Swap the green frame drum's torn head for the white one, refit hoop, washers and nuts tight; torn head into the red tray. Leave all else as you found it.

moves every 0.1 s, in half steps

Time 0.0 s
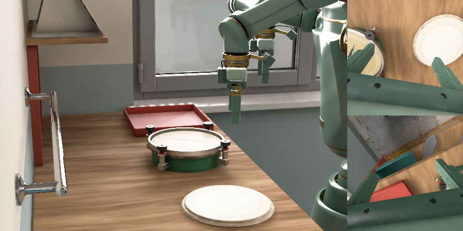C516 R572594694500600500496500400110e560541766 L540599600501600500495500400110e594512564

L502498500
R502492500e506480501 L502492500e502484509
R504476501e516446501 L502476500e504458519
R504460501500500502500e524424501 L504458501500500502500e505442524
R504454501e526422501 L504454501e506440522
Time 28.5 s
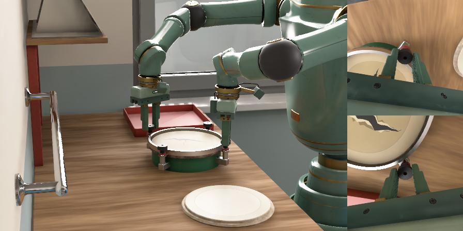C516 R484624657500600500430500429026e516548719 L538625625500600500494500400027e559554558

R500498500502384500500 L500498500502384500500
R500498500502384500500 L500498500502382500500
R502498500500384500500 L500498500502382500500e498488502
R502498502502392500500 L500498500502392502500
R502498500502432500500 L500498500502434502500
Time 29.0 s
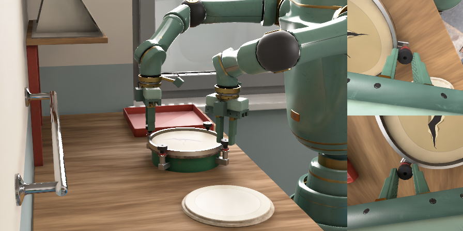C516 R484624657500600500526500403026e516545718 L538625625500600500583500445027e557549559

L500498500500478502500
R500498500500496500500
hold
hold
R500498500500550500510 L500498500500550500510
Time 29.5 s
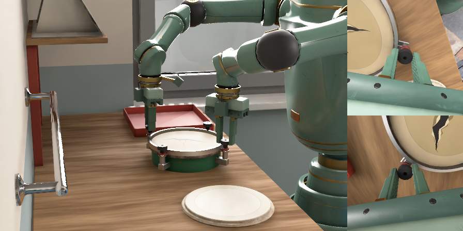C516 R484624657500600500526500403026e516544718 L538625625500600499583500444027e557549559

R502498500500600500500 L500498500500600500500
R502498500500616500500 L502498500500616500500
R502498500500616500500e501516504 L502500500500616500500
R500500500500618500500 L500500500498618500500
R500500500500618500500 L502500500498618500500e507526495
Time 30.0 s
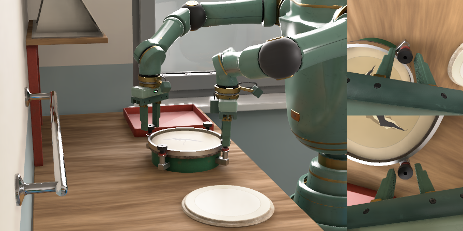C516 R484624657500600500425500434036e516547719 L537625625500600500486500401037e559553558

R502500500500616502500 L502498500500616500500
R502500500500616502500 L502500498500616500500
R500498500500616502500 L502500500498616502500
R500498500500616500500 L500498500498616502500
R502500500500616500500 L500500500498616500500
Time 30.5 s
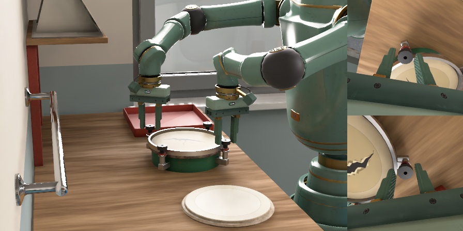C516 R484624657500600500404500528036e516551720 L538625625500600500409500458037e560558557

R502500500500616502500 L500500500498616500500
R502500500500618502500 L502500500498618500500
R502498502500618500500 L502498500500618500500
R500498500500616500500 L500498500500616500500e509524498
R500500500500616502500 L500500500498616500500
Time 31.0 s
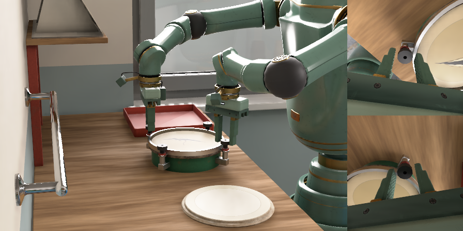C516 R484624657500600500495500600036e516555721 L537625625500600500430500572037e562563557

R500500500500616502500 L502500500498616500500
R502498500500616500500e506524501 L502498500500616500500
R502498500500616500500 L502500500500616500500
R502500500500616500500 L500500500500616502500
R502500500500618500500 L500500500500618502500
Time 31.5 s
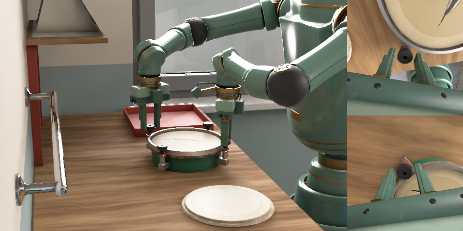C516 R484624657500600500582500558036e518561722 L538625625500600500523500597037e563568558

R500500498500616502500 L500500500498616500500e508524502
R502500498502616502500 L502500500498616500500
R502498500500610500500 L502498500500610500500
R502498500500568500500 L500498500500568500500
R500500500500522500500
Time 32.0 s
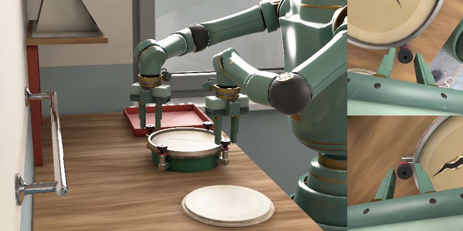C516 R484624657500600500594500465036e519566721 L537625625500600500594500535037e565573558

R500500500 L502500500500502500500
hold
hold
hold
R502500500500450500485 L500498500500450500485
R502498500500400500500 L500498500500400500500
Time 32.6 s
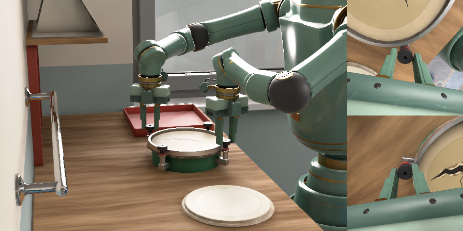C516 R484624657500600500600500490026e519565721 L538625625500600500581500559026e565572558

R502498500500384500500 L500500500500386500500
R502498500500382498500 L500500500502384500500e495486497
R502498500502382498493 L500500500502382502500
R502498500500384500504 L502498500500384500495
R502498500500384500500 L502498500500382500500
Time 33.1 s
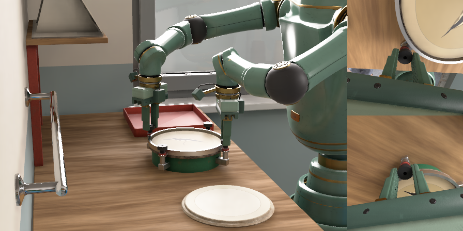C516 R484624657500600500552500585026e517559722 L538625625500600500484500599025e563567557

R502498500500382500500 L502498500500382500500e496486499
R500498500500382500500 L502498500502382500500
R500498500502382500500 L502498500502382500500
R500498500502384500500 L500498502502384500500
R500498500500384500500 L500498502502384500500
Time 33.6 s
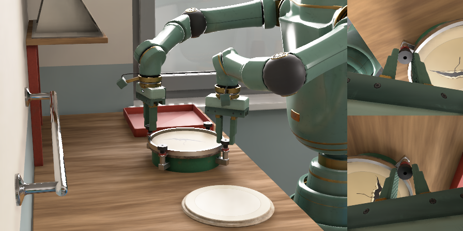C516 R484624657500600500456500590026e516554721 L538625624500600500408500538025e561562557

R502498500500382500500 L500498502502384502500
R502498500502384500500 L500498502502384502500
R502498500502384498500 L500498502502382502500
R502498500500382498500 L500498502502382502500e498488500
R502498500500382500500 L500498502502384502500
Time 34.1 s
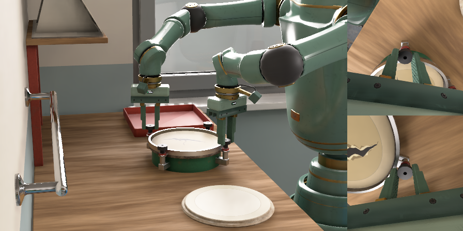C516 R484624657500600500401500488026e516549720 L538625624501600499433500426025e560557558

R502498500500384500500e498494498 L500498502502384502500
R502498500500382498500 L500498502502382502500
R500498500500384498500 L500498500502384502500
R502498500500384498500 L500498500502382502500
R500496500500382500500 L500498500502382502500
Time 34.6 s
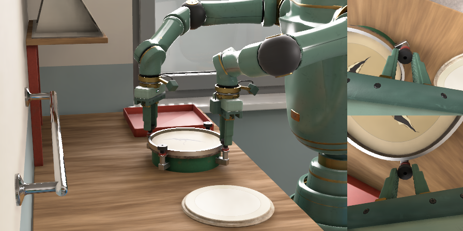C516 R484624657500600500467500405026e516546719 L538625625500600500538499408025e558551558

R500496500502382500500 L500498500502384502500
R500496500502392500500 L500498500502392502500
R502498500500434500500 L500498500502432500500
R502498500500476500500
hold
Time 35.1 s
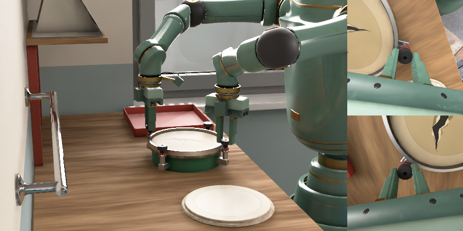C516 R484624657500600500530500405026e516544718 L538625624501600500585499448025e557548559

L500498500500500502500
hold
hold
R500496500500548500511 L500498500500550500512e505516495
R500498500500598500500 L500498500500600500500
R502498500500614500500 L502500500500616502500
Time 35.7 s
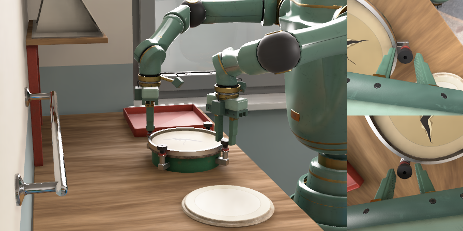C516 R484624657500600500494500400037e516545718 L537625624500600500560500420037e558550558

R502500502500612500500 L502500500500616500500
R502500502500612500500 L500500502498616500500
R502500500500614500500 L500500500498616500500
R500498500500616502500 L502498500500618500500
R500498500500616502500e501518506 L502500500500618500500
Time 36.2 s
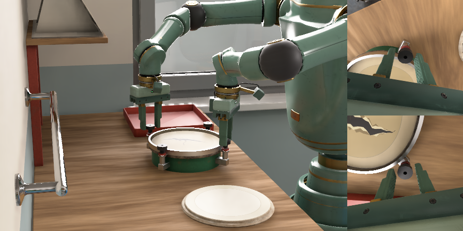C516 R484624657500600500409500459037e516548719 L538625625500600500455500411037e559555557

R502500500500614500500 L502500500498616500500
R502500500500612500500 L500500500498616500500e506524499
R502500500500612502500 L500498500500616500500
R500498500500614502500 L502500498500616500500
R500498500500614500500 L502500500498616502500
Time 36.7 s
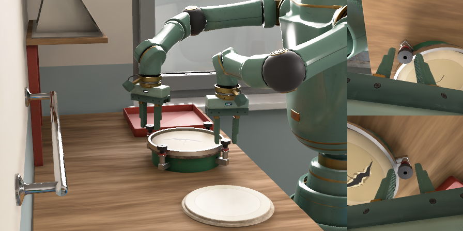C516 R484624657500600500415500553037e516552721 L537625624500600500400500490037e561560557

R502500500500614500500 L500498500498618502500
R502500500500614502500 L502500500498618500500
R502500500500614502500 L502500500500616500500
R500500500500612500500 L502498500500616500500e508524500
R500498500500614500500 L500498500498616500500
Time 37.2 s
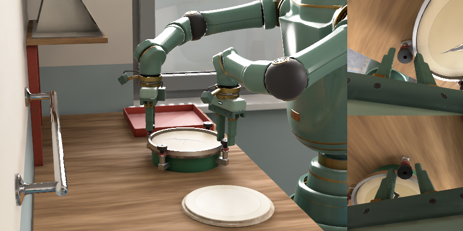C516 R484624657500600500518500598037e517556721 L538625625500600500458500591037e562565557

R502498498500614500500 L500500500498616500500
R502498500500614500500 L500500500500618500500
R502500500500614500500 L502500500500618500500
R500500500502614502500 L500500500500618502500
R502500500502614502500e507528497 L500498500500616500500e509524504
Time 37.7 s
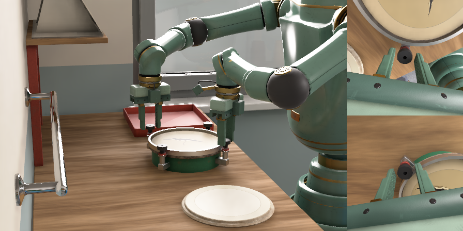C516 R484624657500600500596500529037e518561721 L538625625500600500564500577037e564570558

R502498500500614502500 L502498500498616500500
R500500500500614500500 L502500500498616500500
R500500500500604500500 L502500500500608500500
R502500500500564502500 L500500500500568500500
R502498500500522502500
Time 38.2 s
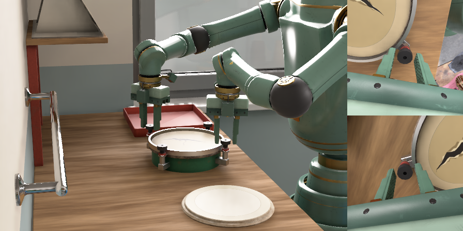C516 R484624657500600500580500440037e520567721 L538625625500600500600500492037e566575559

hold
hold
R500500500500450498485 L502498500500450500485
R500498500500402498500 L502498500502400500500
R502498500500388500500 L500498500502384500500e495486495
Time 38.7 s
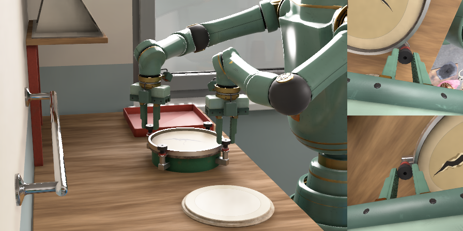C516 R484624657500600500592500461026e519565721 L538625625500600500598500517026e565573558

R502498500500386500493 L500498500500384500495
R502498500500386498500 L502498500500384500500
R502498500500386498500 L502498500502382500500
R502498500500386500500 L502498500502382500500
R502498500500386500500 L502498500502382500500
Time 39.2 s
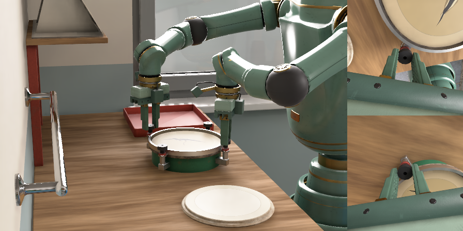C516 R484624657500600500570500572026e517559722 L537625625500600500516500599025e563567557

R502498500500386500500 L502498500502384500500e496486499
R500498500500386500500 L502498500502384500500
R500498500502386500500 L502498500502382500500
R500498500502386500500 L502498502502382500500
R502498500500386500500 L502498502502384500500
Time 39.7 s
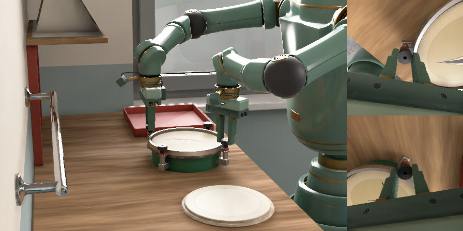C516 R484624657500600500479500598026e516554721 L538625624500600500425500566025e561562557

R502496500500386498500 L500498502502384500500
R502496500500386498500 L500498502502384502500e498488500
R500496500500386500500 L500498500502384502500
R502496500500386500500 L500498500502382502500
R502496500500386500500 L500498500502382502500
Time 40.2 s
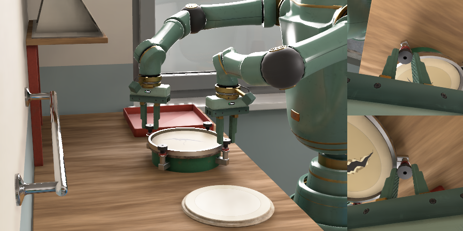C516 R484624657500600500401500516025e516549720 L538625625500600500413500451025e560557557

R502498500500388500500 L500498502502384502500
R502496498500384500500 L500498502502382502500
R502496498500384500500 L500498500502382502500
R502498498500386498500 L500498500502384502500
R502498498500386500500 L500498500502384500500e498488500
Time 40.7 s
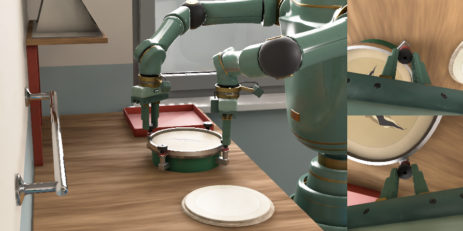C516 R484624657500600500440500420025e516546719 L538625625500600500505500400025e558552558

R502498500500386500500 L500498500502382500500
R502498500500386498500 L500500500500382500500
R502498500502394498500 L500498500500390502500
R502498500500434500500 L500498500500432502500
R502498500500478500500
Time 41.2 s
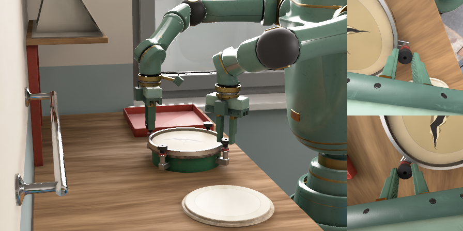C516 R484624657500600500529500404025e516544718 L538625625500600500585500447025e557548559

R502500500 L500500500500496500500
hold
hold
R502494500 L500494500
R502490500 L500490500
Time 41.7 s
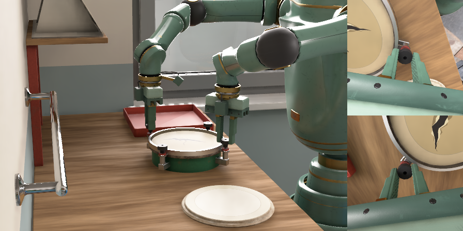C516 R484624657500600500530500405025e516543718 L538625625500600500586499449025e557547559

hold
L502496500
R500498500
hold
hold
R502496500 L500496500
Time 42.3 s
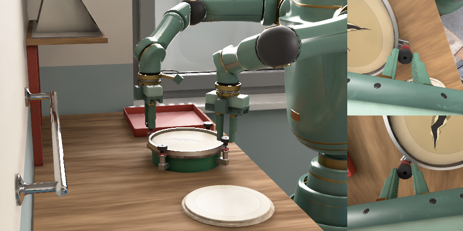C516 R484623657500600500530500405025e516543718 L538624625500600500586500448025e557547559

R502492502500502500500 L500492498500504500500
R502488511500516500500 L502488492500516500500
R503488521500536500500 L502488484500532500500
R504492536500564500500e500502543 L502490472500556500500
R507496551500586500500 L505494460500576500500
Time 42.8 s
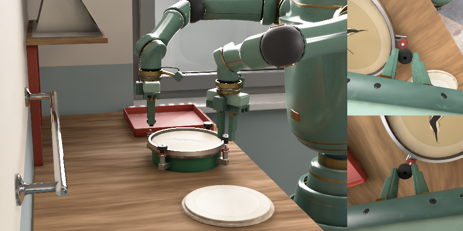C516 R484621660500600500511500401025e516542723 L538621622500600500575500433025e560546555

R507500559500598500500 L504498454498588500500
R507500559500604500500 L502500453498592500500
R508506553500604500500 L503506458498594500500
R506516544500604500500 L504516464498598500500e530530476
R504530530500600500500 L501530476498600500500
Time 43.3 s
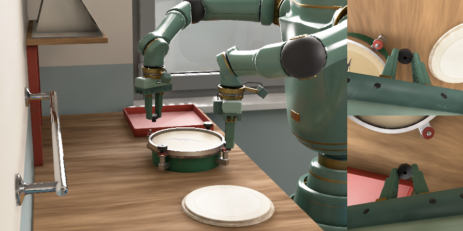C516 R486622677500600500419500442025e517544738 L539623609500600500489500401025e569551546

R502542517500594500500 L501544488498602500500
R502548509500592500500 L499550494498604500500
R501550504500590502500 L501552496500602500500
R502548502502578502500 L500550498500590502500
R502542502502562502500 L500542498500572502500
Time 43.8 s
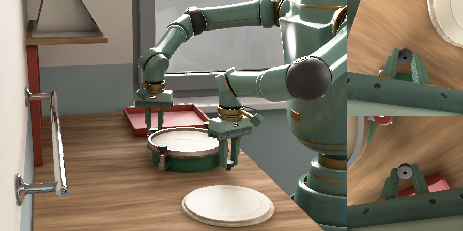C516 R486635679500600500403500523025e518555739 L538636607500600500413500451025e572563546

R502530500500540502500 L502530498500546500500
R502518500498518500500 L502518500500520500500
R502506500500506500500 L502506500500506500500
hold
L500500500
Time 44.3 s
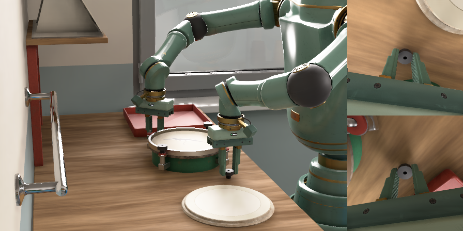C516 R486640679500600500409500541025e519558739 L539641607500600500404500471025e573566547

hold
R500500502500500500515 L500498500500500502515
hold
L502498500500500500500
L502500500
R502498500 L500498500
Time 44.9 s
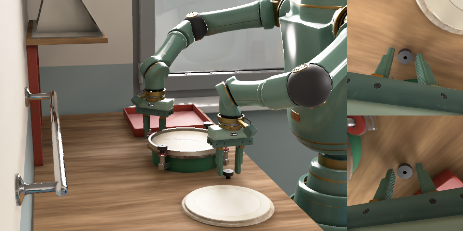C516 R486640679500600500409500541040e519559739 L539641607500600500404500471040e573566547

R502490498500502500500 L500492500500502500500
R500480498500508500500 L500482500500508500500
R502466500500524500500 L500464500500524500500
R502450500500546500500 L500448502500544500500
R504438499500570500500 L498438502498568500500
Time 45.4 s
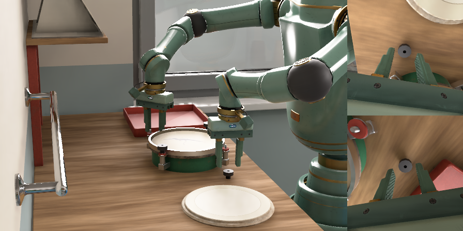C516 R486633679500600500418500558040e519555741 L538633607500600500401500489040e572562546

R507434497500588500500 L496434501498586500500
R515442495500594502500 L487440503500592500500
R526452492500598500500 L474450504500596500500
R540468486500600500500 L457466509498598500500
R555482484500600500500 L442482511498598500500
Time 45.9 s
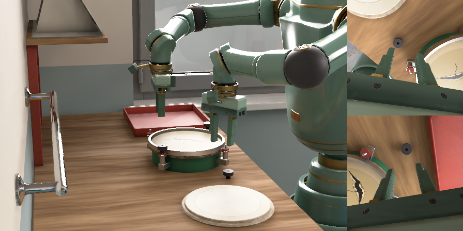C516 R492619677499600500495500600040e519552744 L532619608500600500428500570040e569556547

R564492482500598500500 L433492514498598500500
R566494480500598500500 L431494513498598500500
R566494480500600500500 L429496513500596500500
R566494480500600500500 L429496513500598500500
R568496481500598498500 L429496513500598502500
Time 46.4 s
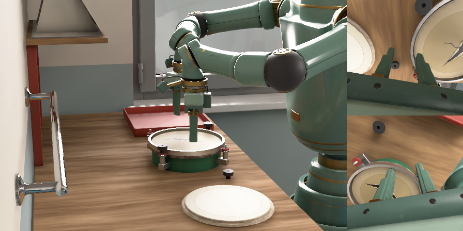C516 R510617672499600500578501562040e521559744 L513617612501600500514500599040e560560558

R566496480500598500500 L431496513500596502500
R564496480500596500500 L434498512500594502500
R559496483498586500500 L438498511500584502500
R544498487500562500500 L455500508500562502500
R528500492500538498500 L474500504500538502500
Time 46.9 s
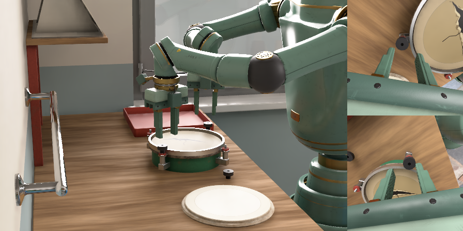C516 R526616668499600500599501486040e522568740 L496617615501600500581499559040e553564571

R513500495500518498500 L487500501500518502500
R504500499500506500500
hold
hold
R500506500 L500506500
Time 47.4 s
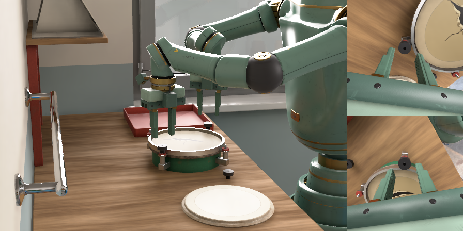C516 R527616667500600500598500478040e522570739 L494617615500600500585500552040e552564573

R500514502 L500512500
R502522502 L498522502
R502528502 L498528502
R502528502 L500528500
R502526502 L502524500
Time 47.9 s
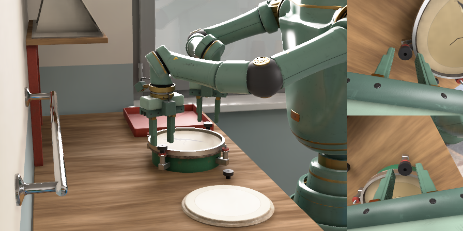C516 R527622667500600500598500478040e524573740 L494623615500600500585500552040e553568574

R500518500 L502518500
R500510500 L500510500
L500504500
hold
hold
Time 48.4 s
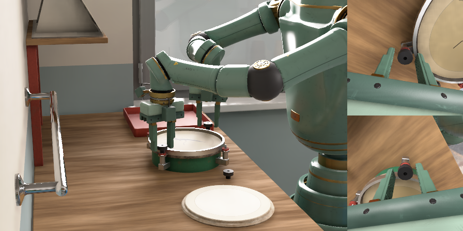C516 R527625667500600500598500478040e525575740 L494626615500600500585500552040e553569575

R502500500500450500478 L502498500500452502478
R502500500500400500500 L500498500502402502500
R500498500500384498500 L500498498502384500500
R500498500500382498500 L500498500502382500500
R500498500500382500500 L500498500500382500500
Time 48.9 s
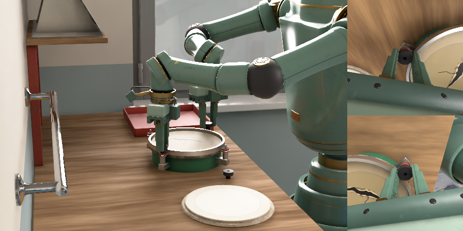C516 R527625668500600500582500557025e522567740 L494626615500600500521500598026e553567574

R502498500500384500490 L500498500502382500500
R502498500500384500500 L502498502502382500490
R502498500500384500500 L502498502500384500500
R502498500500382500500 L502498502500384500500
R502496500500384500500 L500498502502384500500e497480497
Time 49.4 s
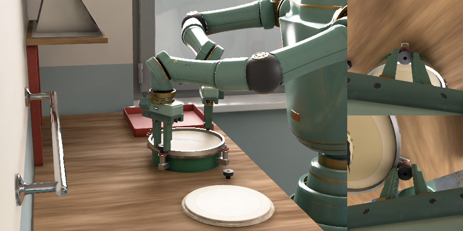C516 R527625667500600500485500599025e519557739 L494626615500600500421500561025e552564573

R500496500500384500500 L500498500502382500500
R500496500500384500500 L500498500500382500500
R500496500500384500500 L500498500500384500500
R500496500500384500500 L500498500500384500500
R500496500500384498500 L500498500500384500500
